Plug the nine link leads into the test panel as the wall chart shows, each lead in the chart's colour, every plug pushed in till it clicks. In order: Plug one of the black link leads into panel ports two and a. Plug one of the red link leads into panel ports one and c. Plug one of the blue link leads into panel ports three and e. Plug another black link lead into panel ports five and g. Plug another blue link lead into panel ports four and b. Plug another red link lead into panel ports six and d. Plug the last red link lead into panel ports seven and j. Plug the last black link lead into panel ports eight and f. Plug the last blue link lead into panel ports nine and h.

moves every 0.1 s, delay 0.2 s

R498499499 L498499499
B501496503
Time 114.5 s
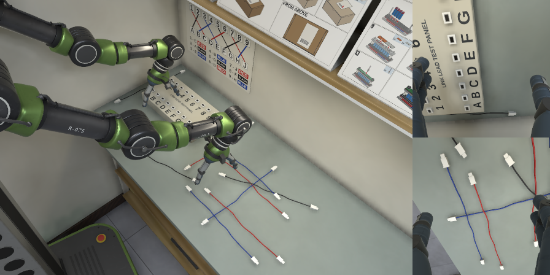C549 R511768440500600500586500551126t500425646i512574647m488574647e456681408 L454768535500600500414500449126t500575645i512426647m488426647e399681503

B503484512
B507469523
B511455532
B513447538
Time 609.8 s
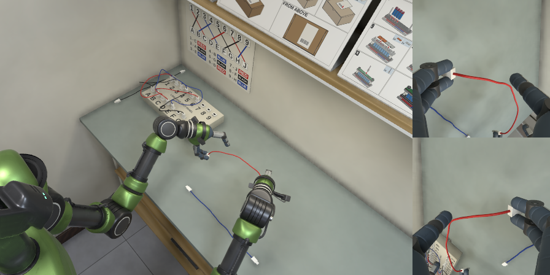C549 R551769421516587547473550418076t500452645i512546647m488546646e497771316 L511769467549587510585450517075t500547646i512456647m488455647e425772396

R500499499i500501500 Lt500494500
R500498499t500505500 L499498499t500491499i500507499m500507499
Rt500505500 Lt500480497i500517498m500517498
Rt500505500 Lt500470492i500526495m500526495
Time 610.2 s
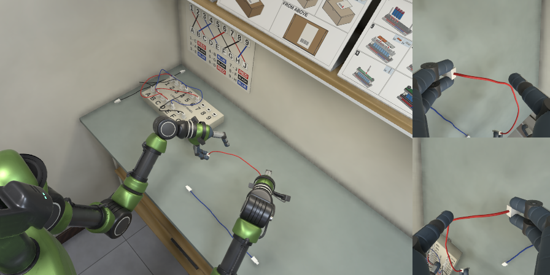C549 R551769421516587547473550418072t500455645i512545647m488545646e497771316 L511769467549587510585450517071t500544646i512456647m488456647e425772396

Rt500501500i500499500 Lt500472492i500523496m500523496
Rt500508499i500493500m500492500 L500499499t500510503i500494502m500494502
Rt500520496i500483499m500482499 Lt500520506i500484504m500484504
Rt500532491i500474496m500473496 Li500479504m500480504
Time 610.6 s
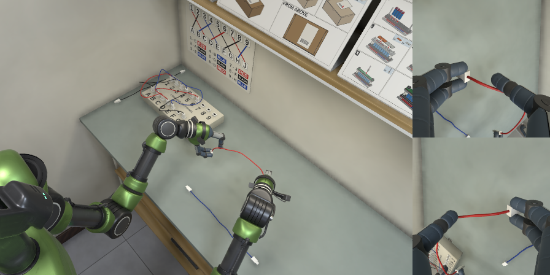C549 R551769421516587547473550418068t500460645i512545647m488545646e498771316 L510769467549587510585450517022t500517640i512478643m488478643e425771396

Rt500531489i500472494m500472494 Li500486501m500486501
Rt500486503i500506501m500506501
Rt500474507i500517503m500517503 Lm500496499
Rt500469508i500523504m500524504 Li500499500m500499499
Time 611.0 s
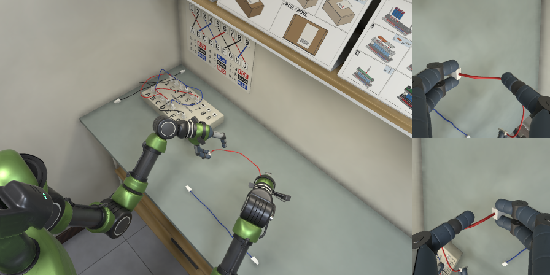C549 R551769421516587547473550418017t500488638i512522644m488522644e498771316 L510769467549587510585450517058t500536646i512461648m488461648e425771396

Rt500487502i500516501m500517501 Li500502500m500502499
Rt500497500 Li500503500m500503500
Ri500505500 Li500505500m500505500
Ri500501500m500501500 Li500505499m500505500
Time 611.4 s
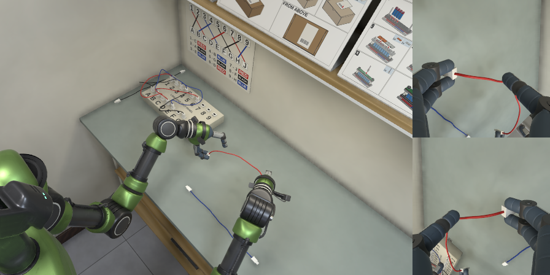C549 R551769421516587547473550418062t500461646i512540647m488540647e498771316 L510769467549587510585450517062t500537646i512457647m488457647e425771396

Rt500501500i500498500m500498500 Li500505499m500505500
Ri500496500m500496500 Li500504499m500504499
Ri500495500m500495500
Ri500494500m500495500 Li500502500m500502500
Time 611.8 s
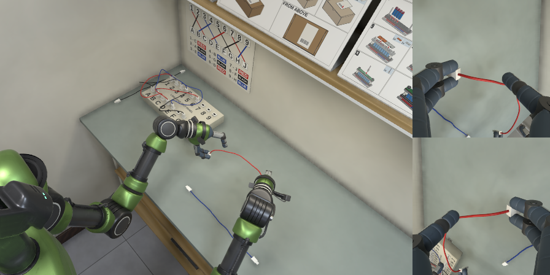C549 R551769421516587547473550418065t500462645i512544647m488544647e498771316 L510769467549587510585450517057t500537646i512463647m488462647e425771396

Ri500494500m500495500
Ri500495500m500496500 Li500501500m500501500
Ri500496500m500496500
Ri500497500
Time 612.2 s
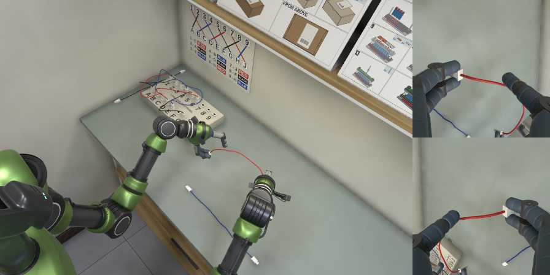C549 R551769421516587547473550418059t500463645i512539647m488539647e498771316 L510769467549587510585450517055t500537646i512465646m488465646e425771396

hold
R499498499 L500498499
Li500500501m500499500
L500497499i500499501
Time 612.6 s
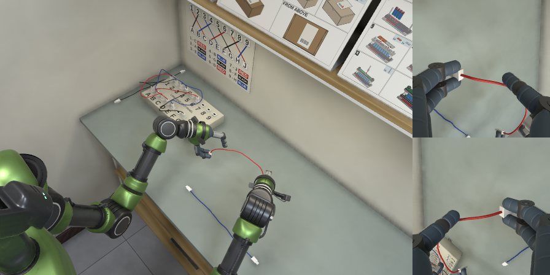C549 R551769421516587547473550418056t500463645i512535647m488535647e498771316 L510769467549587510585450517054t500537646i512465646m488466646e425771396

R500498499
Ri500500499
Rm500501500 Lm500499500
hold
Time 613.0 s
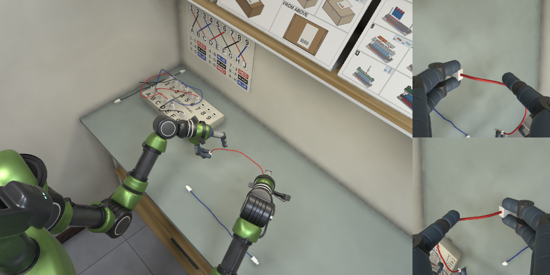C549 R551769421516587547473550418055t500463645i512535647m488535647e498771316 L511769467549587510585450517055t500537646i512465647m488465646e425771396

hold
Rt500504500m500499500 Lt500496500
Rt500505500 Lt500495500i500501500
hold
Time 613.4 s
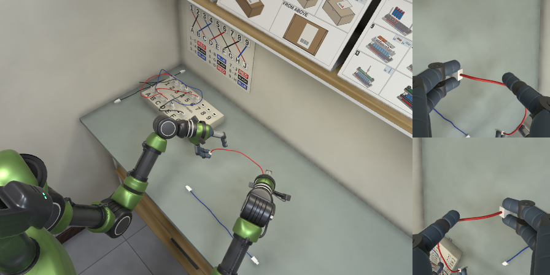C549 R551769421516587547473550418056t500463645i512535646m488535647e498771316 L511769467549587510585450517055t500537646i512465647m488464646e425771396

Rt500505500 Lt500495499
Rt500505500 Lt500499499
Rt500501500 Lt500491498i500508498m500507499
Rt500508498i500492499m500492498 Lt500481494i500517496m500516497
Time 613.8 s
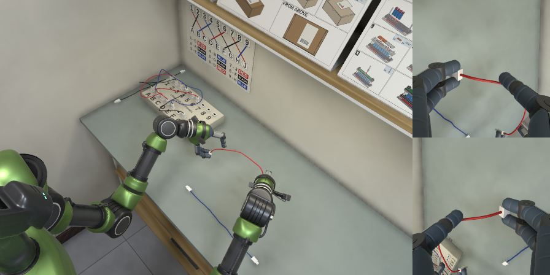C549 R551769421516587547473550418050t500467645i512535646m488535647e498771316 L511769467549587510585450517050t500532646i512465647m488464646e425771396

Rt500519494i500483497m500482496 Lt500470488i500526493m500525494
Rt500531487i500474493m500473492 Lt500470486i500526492m500526492
Rt500529487i500475493m500475493 Lt500513505i500495503m500496503
Rt500485505i500506503m500507503 Lt500526511i500484506m500487506
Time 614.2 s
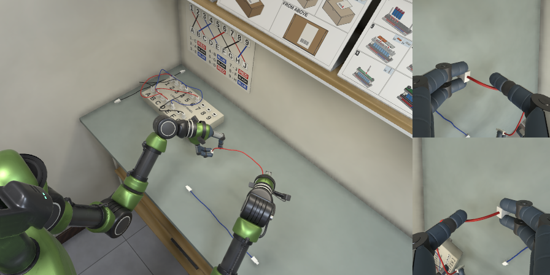C549 R551769421516587547473550418035t500476644i512529645m488528645e498771316 L511769467549587510585450517019t500514640i512479644m488477644e425771396

Rt500472510i500516506m500517506 Lt500531511i500482506m500484506
Rt500467511i500518506m500519506 Lt500513504i500486503m500489503
Rt500487503i500513503m500514503 L499498499t500501500i500491501
Rt500499500 Lt500496499i500495500m500498500
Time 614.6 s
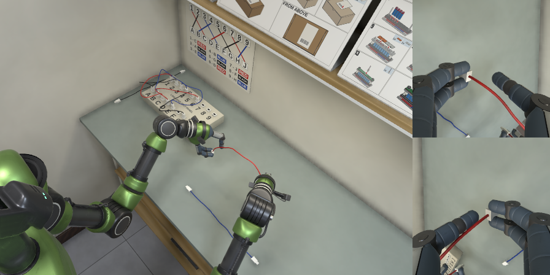C549 R551769421516587547473550418023t500481643i512522645m488521645e498771316 L511769467549587510585450517036t500527646i512475647m488473647e425771396

R499498499t500506499 Lt500496499i500498500m500501499
Ri500499500m500501500 L500498499i500500499m500504499
R500497499m500499500 Li500501500m500505499
Ri500496499m500497499 L500498499i500502500m500506499
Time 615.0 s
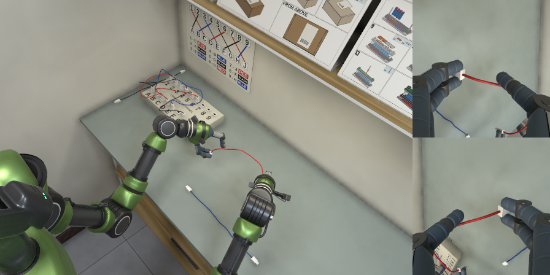C549 R551768421516587547473550418048t500469646i512534648m488534648e498771316 L510768467549587510585450517044t500528646i512468648m488467648e425771396

R500498499i500495499m500496499 Li500502500m500506499
Ri500494499m500496499 Li500502499m500506499
Ri500495499m500496499 Lm500506499
Ri500495499m500497499 Li500501499m500505499
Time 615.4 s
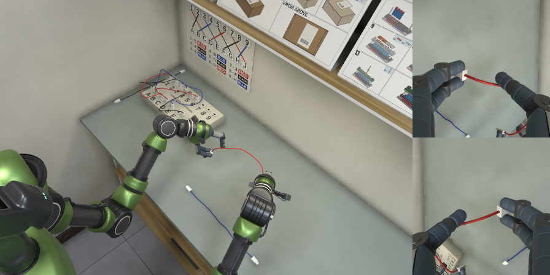C549 R551768421516587547473550418043t500472646i512532648m488531647e498770316 L511768467549587510585450517040t500527646i512471648m488470647e426771397

Ri500496499 Lm500505499
Ri500497499m500498500
Rm500499500
hold
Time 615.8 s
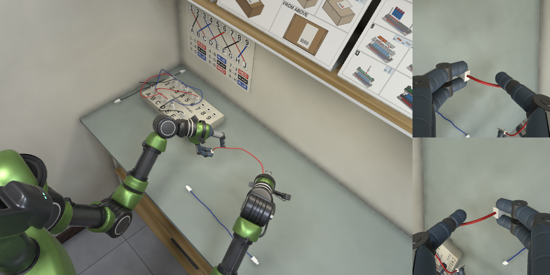C549 R551768421516587547473550418038t500472646i512527647m488527646e498770316 L511768467549587510585450517036t500527646i512474646m488474647e426771397

Lm500502499
Lm500501499
hold
Rm500501500 Li500498501
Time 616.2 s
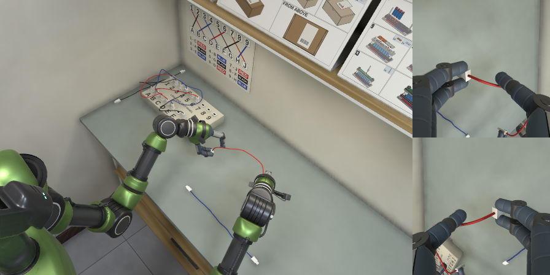C549 R551768421516587547473550418037t500472646i512526646m488526646e498770316 L511768467549587510585450517035t500527646i512474646m488476646e426771397

Lm500500499
Lm500499500
B501501500
Ri500499500m500502501 B503501500
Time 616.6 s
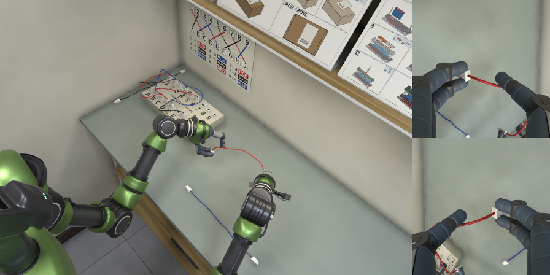C549 R551768421516587547473550418037t500472646i512526646m488526646e498770316 L511768467549587510585450517036t500527646i512474646m488475646e426771397

Ri500500501 B505502500
L500499499 B506503500
B507503500
Ri500499500 Lm500500501 B508504500
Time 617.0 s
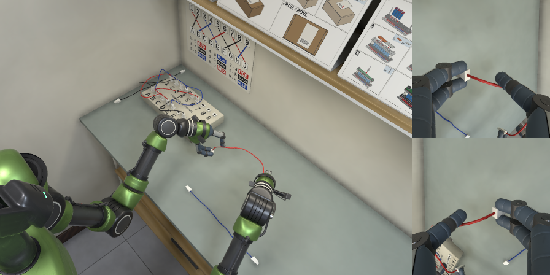C549 R552768422516587547473550418038t500472646i512527647m488527647e498770317 L511768468549587510585450517037t500527646i512473647m488474646e426771398

Ri500499499 B508504501
B509505500
Li500501500 B509504500
Rm500500499 B510504500
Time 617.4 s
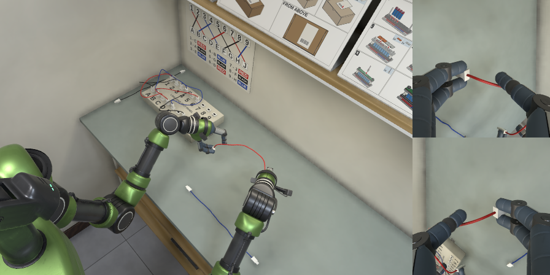C549 R553768426516587547473550418038t500472646i512527647m488527647e500770321 L512768471549587510585450517037t500527646i512473647m488474647e427771401

B509504501
B509505500
Lm500500499 B508504500
B508504500
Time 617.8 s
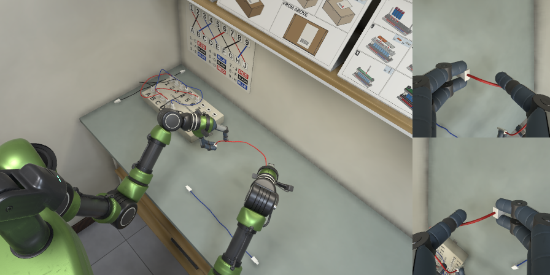C549 R555768430516587547473550418038t500472646i512527646m488527646e501770324 L514768475549587510585450517037t500527646i512473647m488474647e429771405

Li500501500 B507503500
Rm500501501 B505503500
B504501500
hold
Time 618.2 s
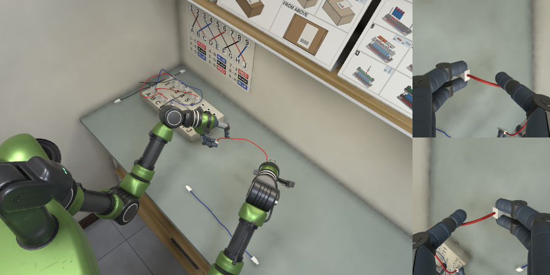C549 R556768433516587547473550418038t500472646i512527646m488527646e503770328 L515768479549587510585450517037t500527646i512474647m488474646e430771408

hold
hold
hold
hold
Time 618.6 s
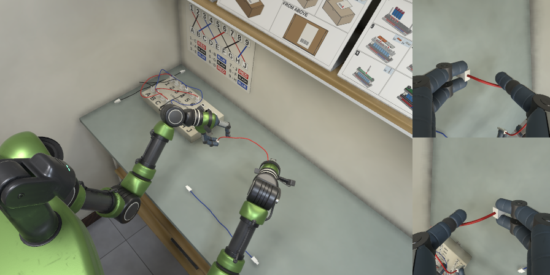C549 R557768434516587547473550418038t500472646i512527646m488527647e503770329 L516768480549587510585450517036t500527646i512474647m488474646e431771409

Rm500501500 Lm500499501
hold
hold
Li500501499
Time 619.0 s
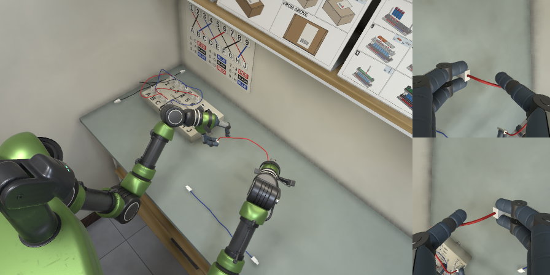C549 R557768434516587547473550418038t500472646i512527646m488527647e503770329 L516768480549587510585450517036t500527646i512474647m488474646e431771409

R499498499501499500500 L499498499
R496493499503495498500 L498494500502499498500
R492487499506489495500 L497488502504499497500
R486482500511482491500 L495483506505497494500
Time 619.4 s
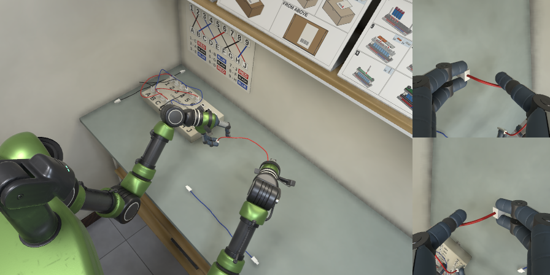C549 R557768434516587547473550418038t500472646i512527646m488527647e503770329 L516768480549587510585450517037t500527646i512474646m488474647e431771409

R480478502515477489500 L494479510506496493500m500500499
R477478504519476488500 L493479516506495492500
R477479506522477488500 L492481520506494493500
R478482508525482490500 L491483526505493493500
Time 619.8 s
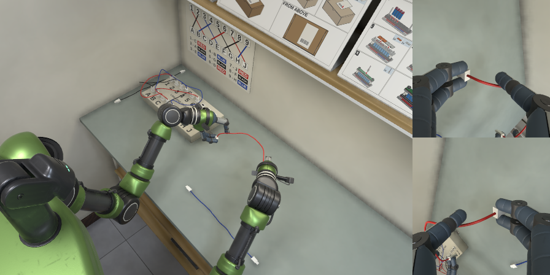C549 R553763435514580558491559420038t500472646i512527646m488527647e503772326 L515764482553583515582445517036t500527646i512474646m488474647e430772409

R478484510526486493500 L490484530505492493500i500500501
R479486514527492496500 L489485535505492493500m500499500
R479488519527497500500i500499500 L488486541504490493500
R479490530525504505500 L486487551504489492500
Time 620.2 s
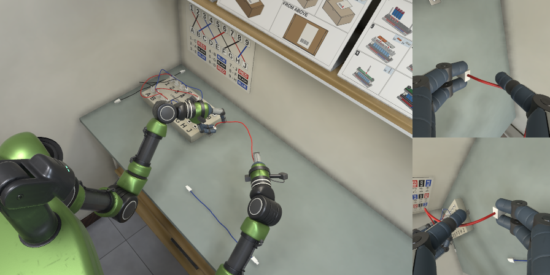C549 R545757438507561579515577438038t500472646i512527646m488527647e500775320 L512758490558578524576437519036t500527646i512474646m488474646e429771410

R477492540521511509500 L484489560503487491500
R478495548515516513500 L483491564503486492500
R478498551509519515500 L483495562502486493500m500500501
R480499549505521516500 L486497555501488494500
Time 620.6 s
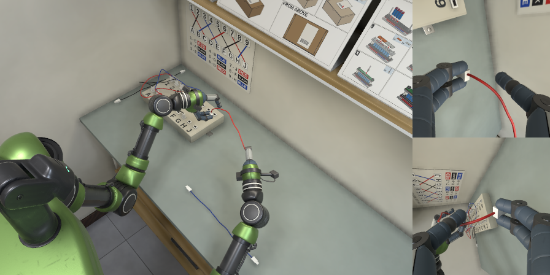C549 R538752447506537593512592462038t500472646i512527647m488527647e496776318 L508754506561571534567430525037t500527646i512474647m488473646e428769416

R482499546503522516500 L487499549501489495500
R483499544501524516500 L489501544500490496500
R483500545499525516500 L490502542500491497500m500501500
R480501549495525514500 L491505540499491497500
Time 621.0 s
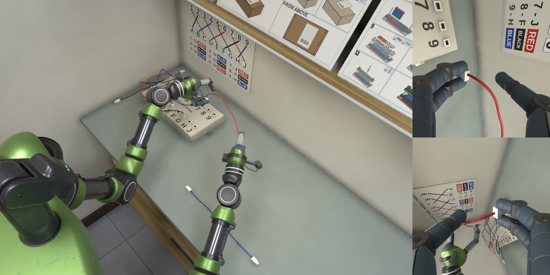C549 R532752464521532592488595470038t500472646i512527647m488527647e492774328 L503753526561566544558425533037t500527646i512474647m488473647e428764423

R478501553491525511500 L492507537499491497500
R477500553487523507500 L494508531499492498500i500499500
R478499549484520504500 L496508523499494499500i500499499m500501499
R481498541481516501500 L498508515499495499500
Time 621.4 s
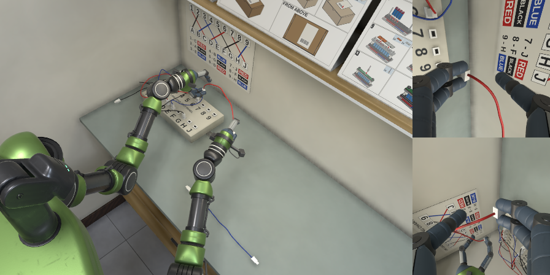C549 R527753480540540583466590473038t500472646i512527647m488527647e487764345 L500754540559565549552424539037t500527646i512474647m488473647e428760429

R485498534481512500500 L499507509
R489498524483508500500 L500505504499498499500
R492498515486505500500 L500503501
R496498506491502500500
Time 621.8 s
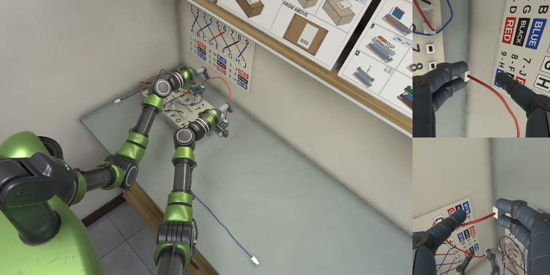C549 R520754495553555564457583464038t500472646i512527647m488527647e481743366 L499758547556565551548424543036t500527646i512474646m488474646e429757432

R498498501495501500500 Lm500501500
hold
Li500499501
hold
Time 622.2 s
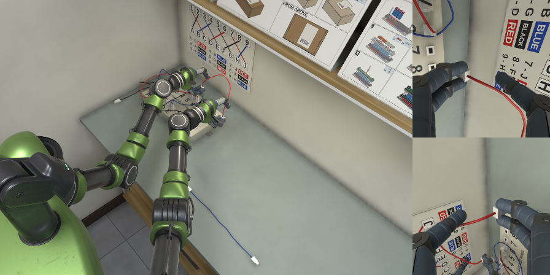C549 R519754499556563554456578456038t500472646i512527647m488527647e479729374 L499759547556565551547424544036t500527646i512474646m488474646e429757432

hold
Rm500500499
Li500499500
R500498496
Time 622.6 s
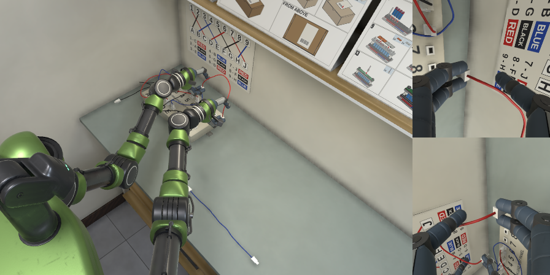C549 R518754499556563554455578456038t500472646i512527647m488527647e479728375 L499759547556565551547424544037t500527646i512474647m488474646e429757432

Rm500501500
hold
Lm500501501
Rm500501501
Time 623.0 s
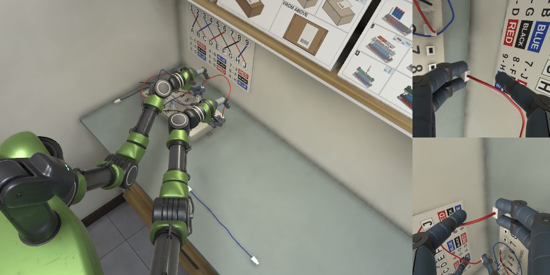C549 R518754499556563554455578456038t500472646i512527647m488527646e479729374 L499759547556565551547424544037t500527646i512474647m488474646e429757432

hold
Lm500502500
hold
L500501499m500502499
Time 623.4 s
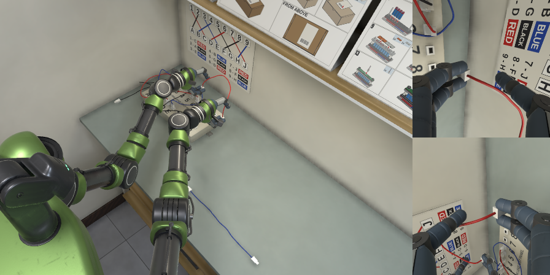C549 R518754499556563554455578456038t500472646i512527647m488527646e479729374 L499759547556565551547424544037t500527646i512474647m488474647e429757432

L500508499
L500515500501500499500m500501499
L499519500
L499520501501501499500i500498500
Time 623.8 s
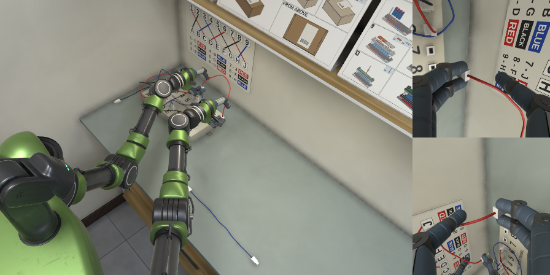C549 R518754499556563554455578456038t500472646i512527647m488527647e479729374 L499760547556565551547424544036t500527646i512474647m488474647e429757432

L499520501501501499500
L500520501
L500521500501501498500
L500521500
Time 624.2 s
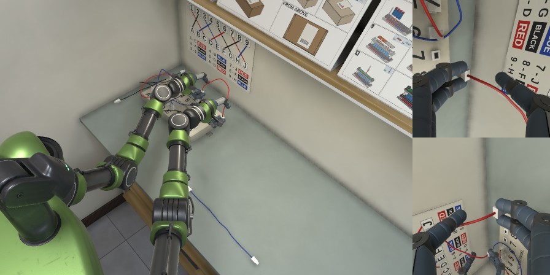C549 R518754499556563554455578456038t500472646i512527647m488527647e479729374 L499766548558564551547423543037t500527646i512474646m488474647e428758432

L499521500
L499518501501500499500i500500501
L499515500
L499510499
